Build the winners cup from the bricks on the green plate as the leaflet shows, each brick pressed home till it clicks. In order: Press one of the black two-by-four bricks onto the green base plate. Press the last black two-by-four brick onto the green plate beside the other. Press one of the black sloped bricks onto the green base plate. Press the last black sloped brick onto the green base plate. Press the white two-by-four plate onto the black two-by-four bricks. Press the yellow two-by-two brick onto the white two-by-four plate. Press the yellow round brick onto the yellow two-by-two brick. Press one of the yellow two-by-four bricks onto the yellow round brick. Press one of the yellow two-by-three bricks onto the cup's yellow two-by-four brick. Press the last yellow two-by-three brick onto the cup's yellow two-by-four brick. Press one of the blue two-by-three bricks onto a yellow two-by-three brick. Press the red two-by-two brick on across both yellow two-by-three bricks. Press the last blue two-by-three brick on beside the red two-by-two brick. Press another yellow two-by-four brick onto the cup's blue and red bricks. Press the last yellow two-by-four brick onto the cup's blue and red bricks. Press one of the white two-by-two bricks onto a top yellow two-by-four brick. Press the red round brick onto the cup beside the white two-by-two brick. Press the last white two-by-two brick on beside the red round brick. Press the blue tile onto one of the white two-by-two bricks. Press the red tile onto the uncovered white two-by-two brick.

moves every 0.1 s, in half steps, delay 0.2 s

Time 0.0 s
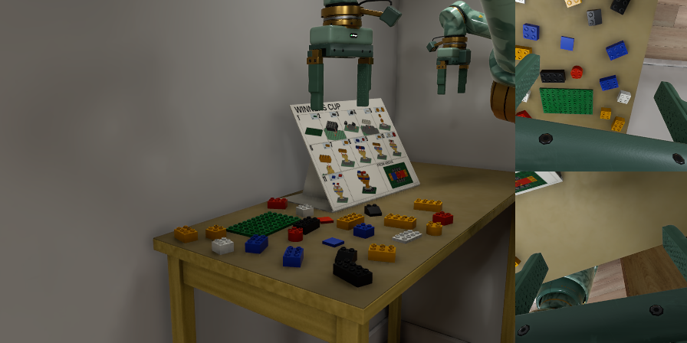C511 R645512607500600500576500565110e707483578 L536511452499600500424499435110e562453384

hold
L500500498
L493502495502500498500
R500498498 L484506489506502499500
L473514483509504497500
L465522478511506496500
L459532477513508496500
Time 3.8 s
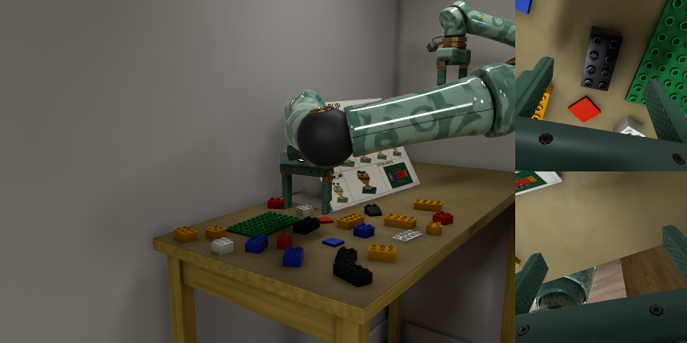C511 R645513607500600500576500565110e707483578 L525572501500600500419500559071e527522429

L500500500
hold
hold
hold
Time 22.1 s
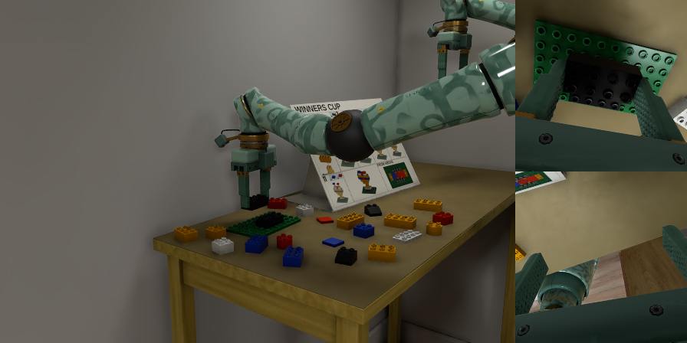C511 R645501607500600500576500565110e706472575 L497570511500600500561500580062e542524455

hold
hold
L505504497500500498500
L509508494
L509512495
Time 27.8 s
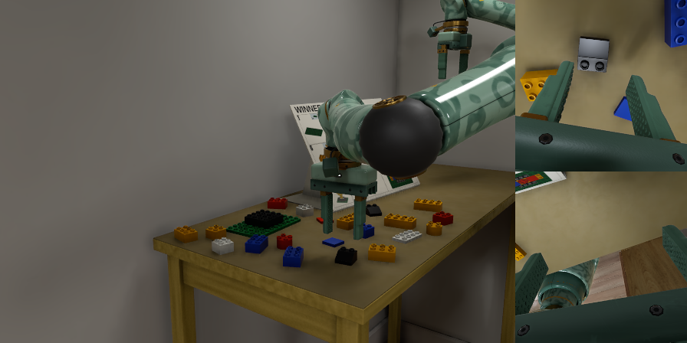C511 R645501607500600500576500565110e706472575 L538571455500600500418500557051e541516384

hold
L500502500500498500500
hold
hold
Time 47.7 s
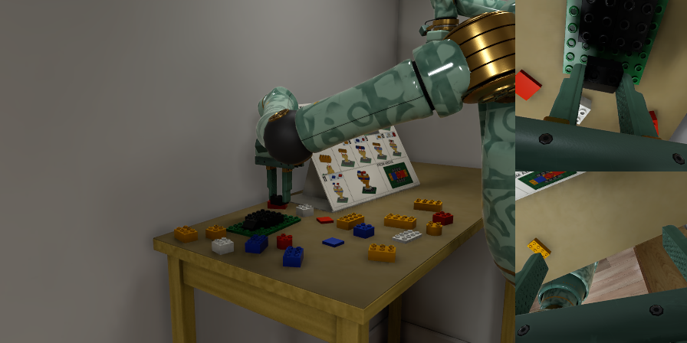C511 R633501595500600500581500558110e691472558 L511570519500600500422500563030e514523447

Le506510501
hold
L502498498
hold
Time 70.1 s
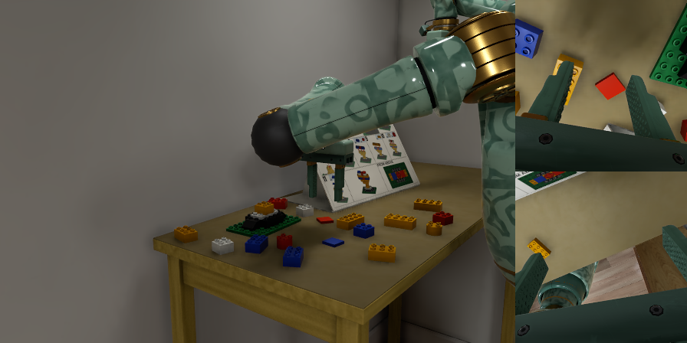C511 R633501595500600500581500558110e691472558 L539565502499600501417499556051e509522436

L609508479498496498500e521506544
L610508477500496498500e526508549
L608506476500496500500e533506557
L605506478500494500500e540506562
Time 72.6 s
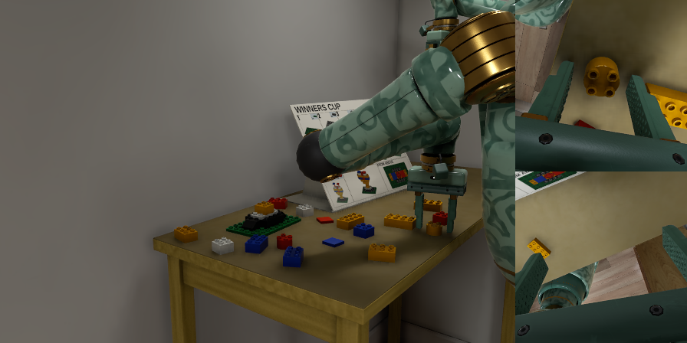C511 R633501595500600500581500558110e691472558 L593580491500600500413500549051e529534459

L500500500500500500460
L500500500500500500460
L500498498500500500466
hold
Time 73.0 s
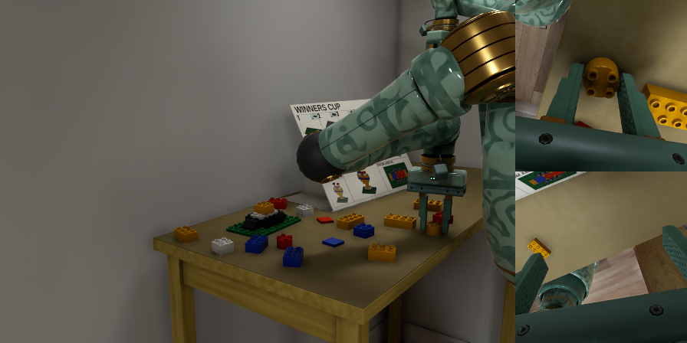C511 R633501595500600500581500558110e691472558 L593581491500600500413500549030e529534459

L500496500
L498486500
L496472501500502500500
L483466503
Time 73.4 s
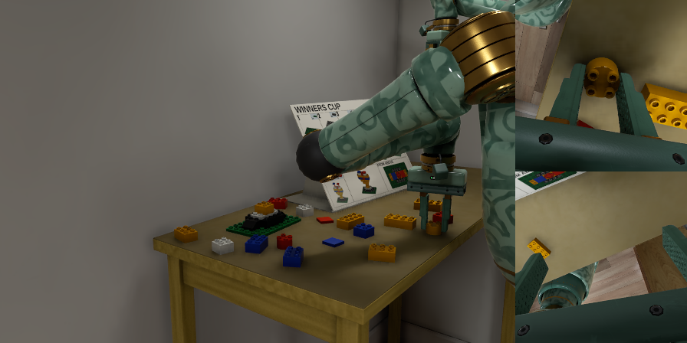C511 R633501595500600500581500558110e691472558 L593580491500600500413500549030e529534459

L471468505500504500500
L454472508500504500500
L437476511500504500500e463484467
L420480514500506500500e461490455
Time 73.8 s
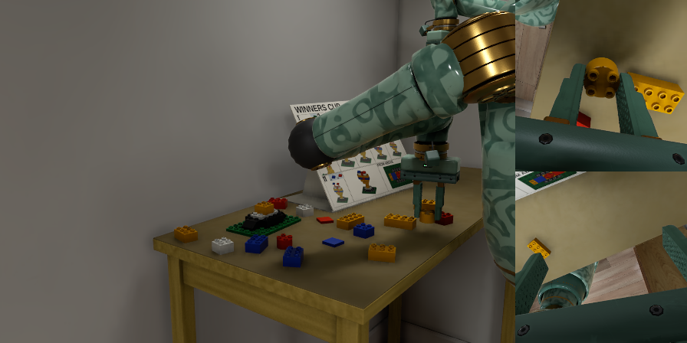C511 R633501595500600500581500558110e691472558 L588573492500600501414500551030e525528460

L409482519500508502500e460488448
L401484519500508502500e465486447
L397484520500506500500e469488448
L395484520500506500500e472490452
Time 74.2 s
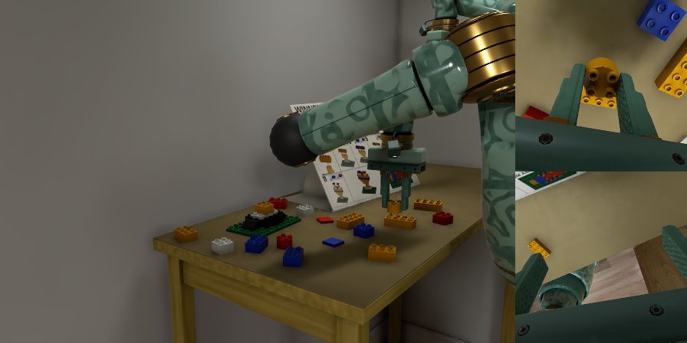C511 R633501595500600500581500558110e691472558 L570569496500600500417500555030e517525450

L395484522500508502500e478490462
L395484522500508502500
L395484522502508502500
L395484522502508502500
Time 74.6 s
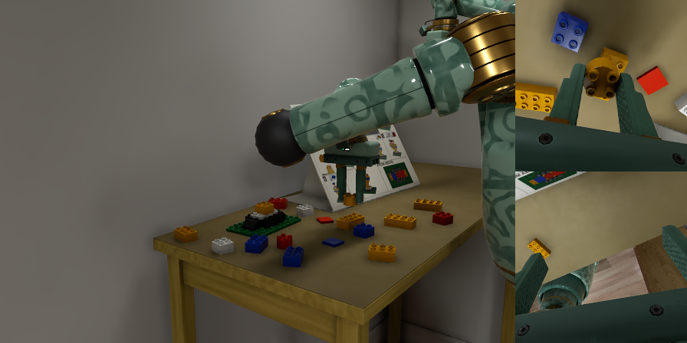C511 R633501595500600500581500558110e691472558 L546565500501600500420501560030e510523440

L395484522502508500500
L397482520502508500500
L401484521500508502500
L413486519500506502500
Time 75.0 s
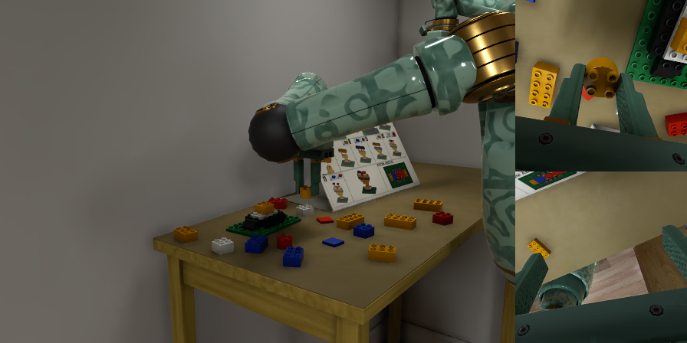C511 R633501595500600500581500558110e691472558 L523562505501600500424501565030e508520435

L428492516502504502500e506502513
L447504511502504502500
L466516506
L485518505
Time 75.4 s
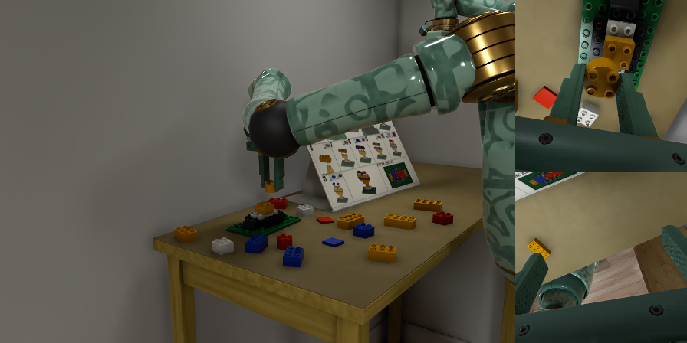C511 R633501595500600500581500558110e691472558 L505560508501600500427501568030e508519437

L497516504
hold
hold
hold
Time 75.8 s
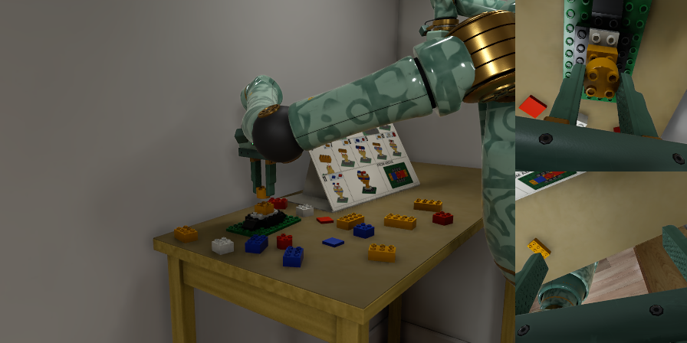C511 R633501595500600500581500558110e691472558 L502563509500600500427500568030e509521438

hold
L502504500
L502508500498500500500
L502510500
L502512500
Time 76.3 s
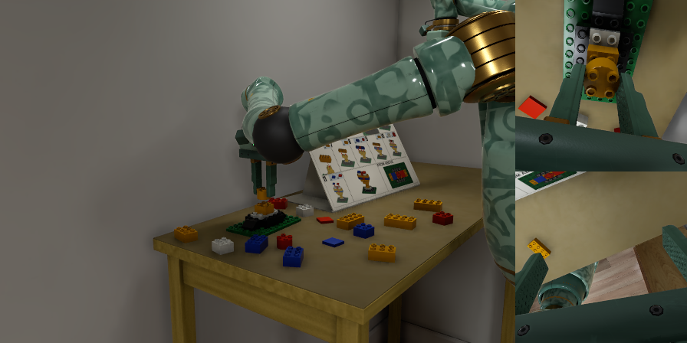C511 R633501595500600500581500558110e691472558 L502564509500600500427500568030e509521438

L502510500
L500508498
L500508498
L500508498
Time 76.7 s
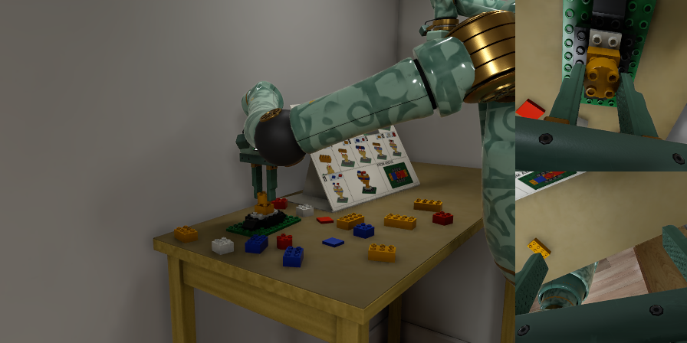C511 R633501595500600500581500558110e691472558 L502566509501600499427501568030e510522439

L500512498
L498516498498500500500
L499520496
L499522496
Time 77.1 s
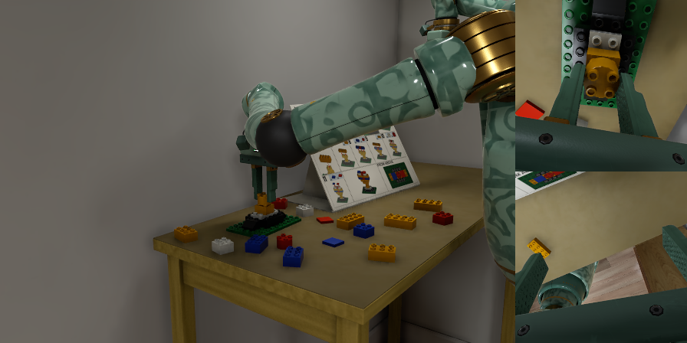C511 R634501595500600500581500558110e691472558 L502567509500600500427500568030e510523439

L499520496498500500500
hold
hold
L500510498498500500500
L500502498500500500513
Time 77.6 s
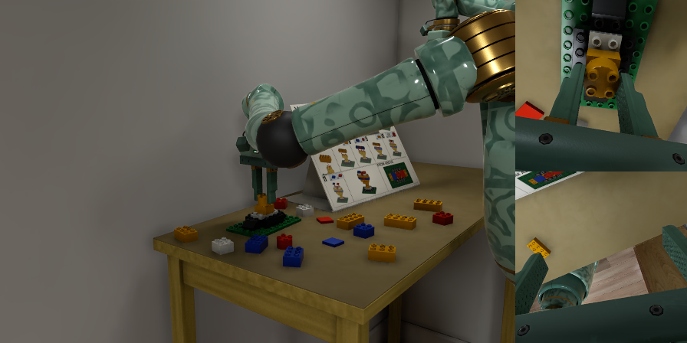C511 R634501595500600500581500558110e691472558 L502568509500600500427500569030e510523439

L502500498
hold
L502496500
L500494500
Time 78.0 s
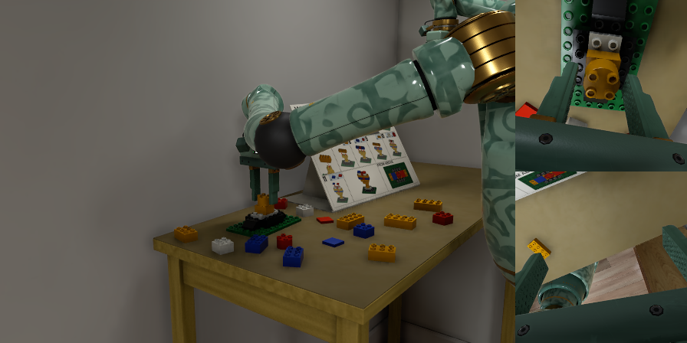C511 R633501595500600500581500558110e691472558 L502568509500600500427500568043e510523438

L500482500
L502468498
L511466498
L521472498500500500508
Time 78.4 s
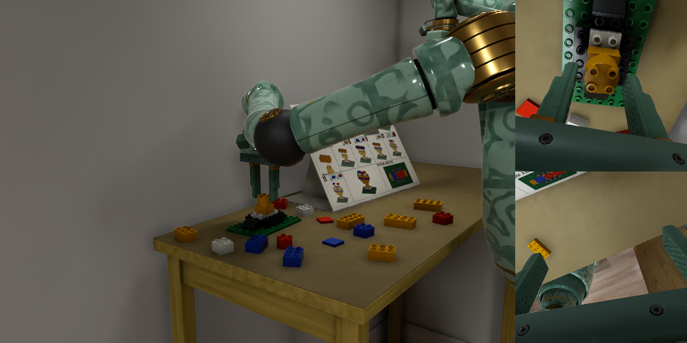C511 R633501595500600500581500558110e691472558 L502565509500600500427500568043e510522438

L531482495
L539490497
L551500497
L566508495500502500500
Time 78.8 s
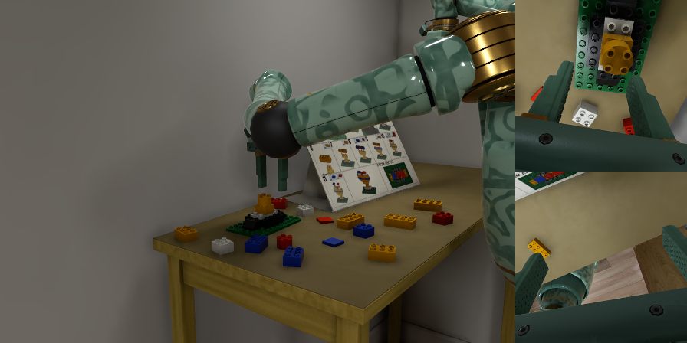C511 R633501595500600500581500558110e691472558 L508560509500600500427500569051e509519438

L582518494
L595522492e510522510
L601524491500502498500e516524515
L599524493e517522519
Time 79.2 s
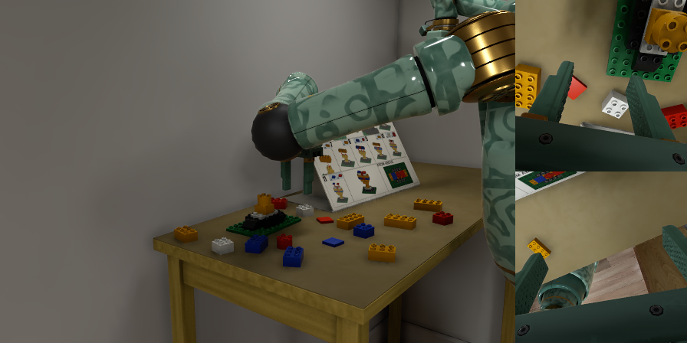C511 R633501595500600500581500558110e691472558 L523563508499600500428499569051e509520438

L589522493
L574522495500502500500
L556522496
L541522497
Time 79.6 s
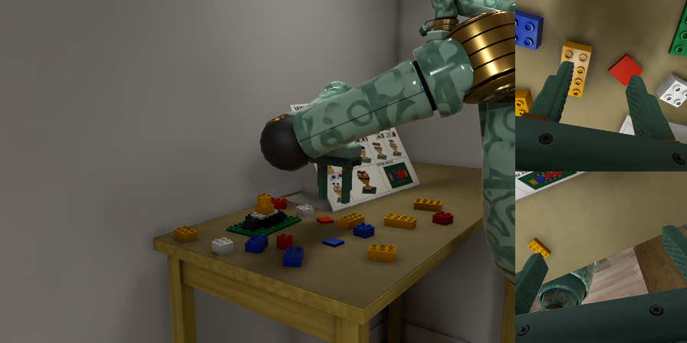C511 R633501595500600500581500558110e691472558 L543568507500600501428499570051e512525442

L523520498
L508514499
L502508498
hold
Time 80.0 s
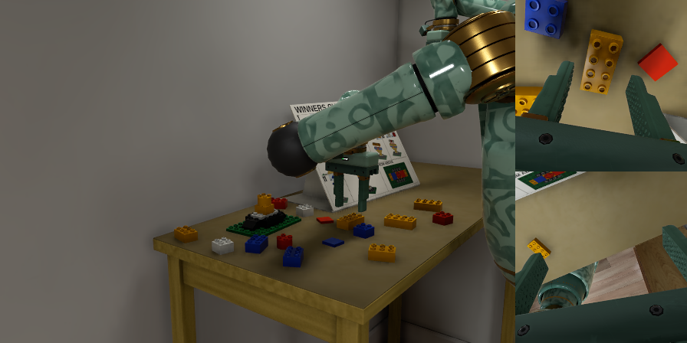C511 R633501595500600500581500558110e691472558 L551573507500600500429499570051e515528445

hold
hold
L500508500
L500518498
L500526498
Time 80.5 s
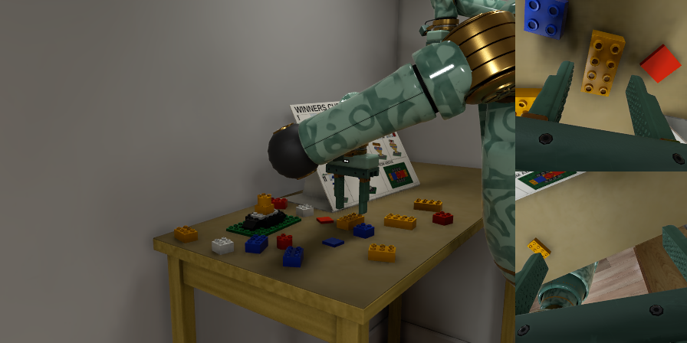C511 R633501595500600500581500558110e691472558 L551573507500600500429500570051e516529444

L500528500
L502522500
L500512500
L500504498
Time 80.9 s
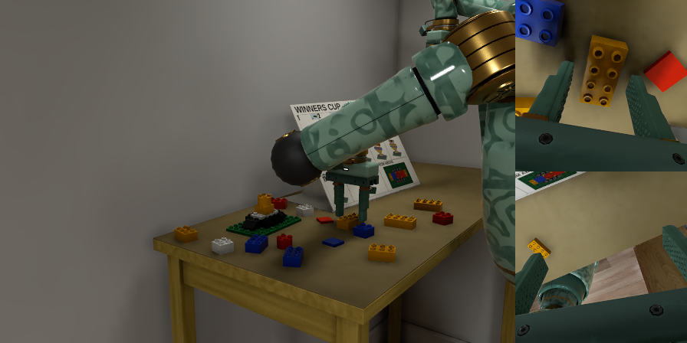C511 R633501595500600500581500558110e691472558 L551579507500600500429500570051e517532443

hold
hold
L500500500500500500460
L500500500500500500460
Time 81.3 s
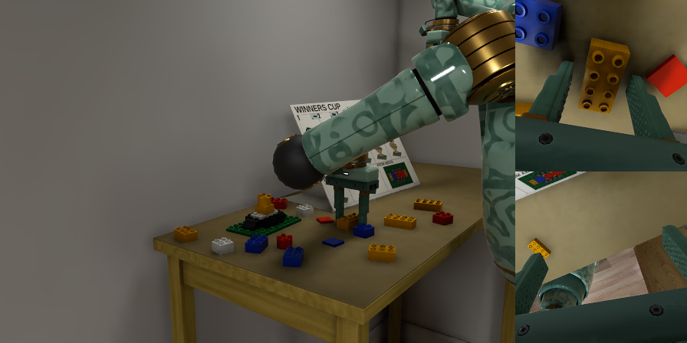C511 R633501595500600500581500558110e691472558 L551580506500600500429500570051e517533443

L500498500500500500460
L500498498500500500490
L500496498500500500490
L500484500500500500490e500498502
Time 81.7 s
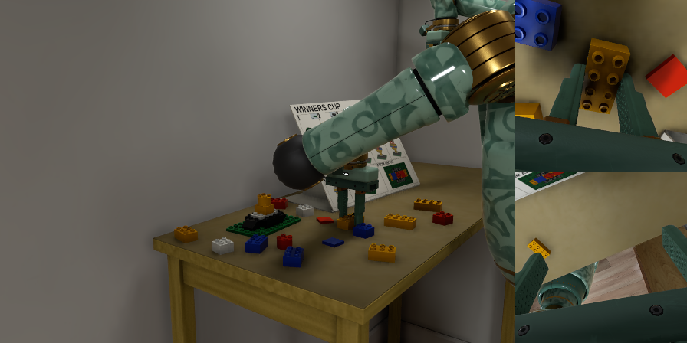C511 R633501595500600500581500558110e691472558 L551580507500600500429500570030e518533443

L496470499
L488464500500498500500
L476464500500496500500
L463466502
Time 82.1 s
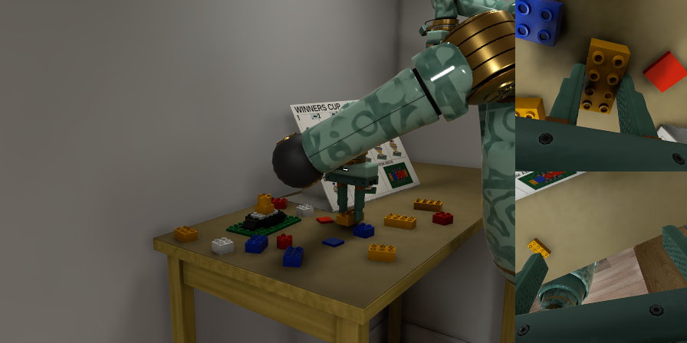C511 R633501595500600500581500558110e691472558 L551577507500600500429500570030e517532443

L453468502500496500500
L438468503
L428468504500496500500
L412464505500494500500
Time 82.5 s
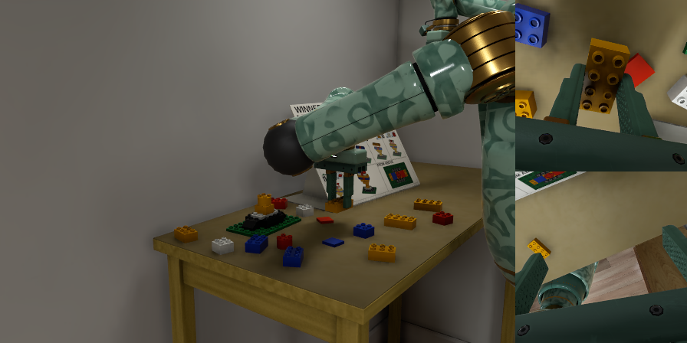C511 R633501595500600500581500558110e691472558 L543570507500600501427500568030e513526442

L402460505500492500500
L402462505500492502500e488478490
L408464504500494502500
L422472505500496502500
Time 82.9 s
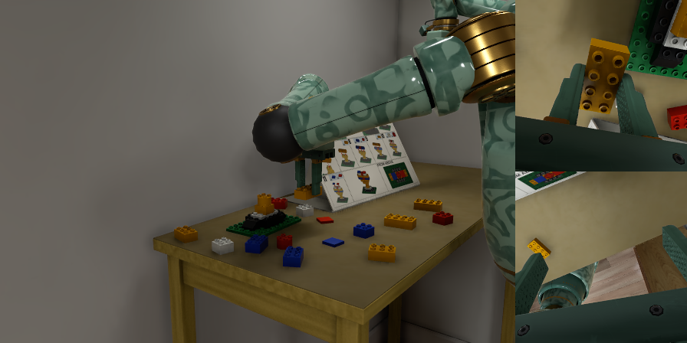C511 R633501595500600500581500558110e691472558 L524562508501600500424500565030e509520438

L434478505502496502500
L453494502
L467508500500498500500
L484514501500498500500
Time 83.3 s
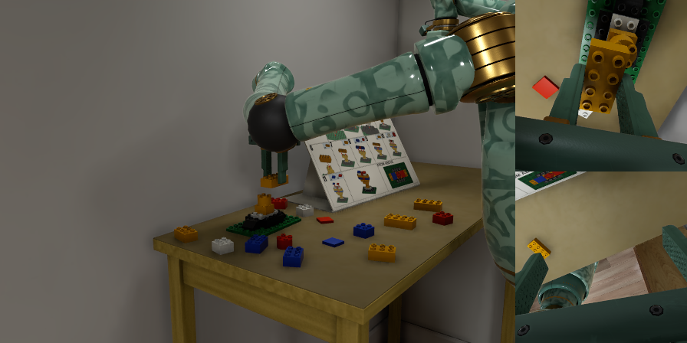C511 R633501595500600500581500558110e691472558 L506556509500600500422500562030e507516438

L496514501
hold
L502502498
hold
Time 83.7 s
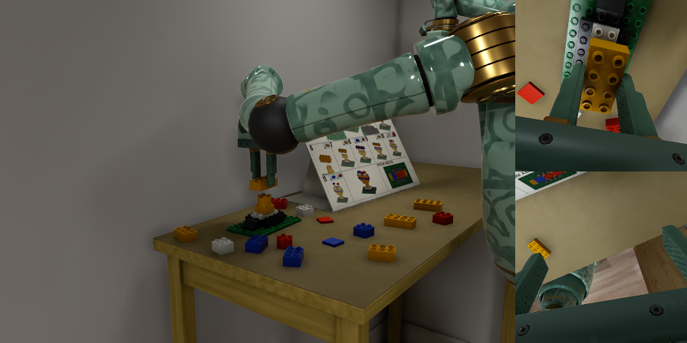C511 R633501595500600500581500558110e691472558 L502558509500600500421500561030e508517438

hold
L500502498
L500508498
L500512500
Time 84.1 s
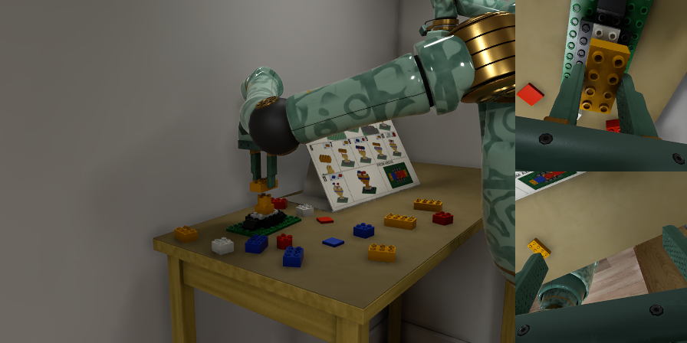C511 R633501595500600500581500558110e691472558 L502559509500600500421500561030e508518438

L502514500
L502512498
L500508498
L500506498
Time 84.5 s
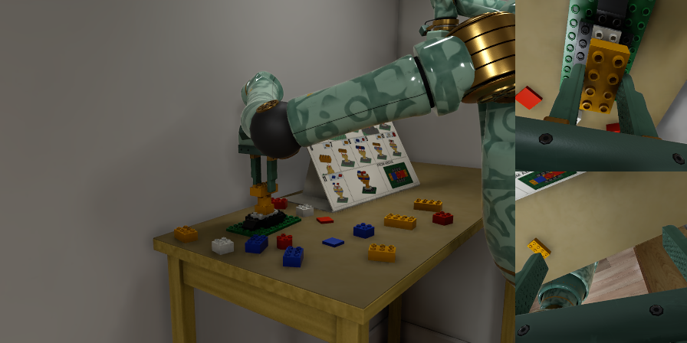C511 R633501595500600500581500558110e691472558 L502562509500600500421500561030e508519438

L498510498
L498514498498500500500
L498518498
L498522498
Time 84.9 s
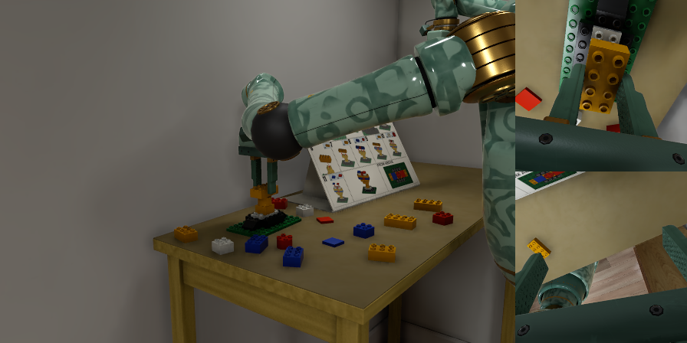C511 R634501595500600500581500558110e691472558 L502562509500600501421500561030e509520438

L498524498498500500500
hold
hold
hold
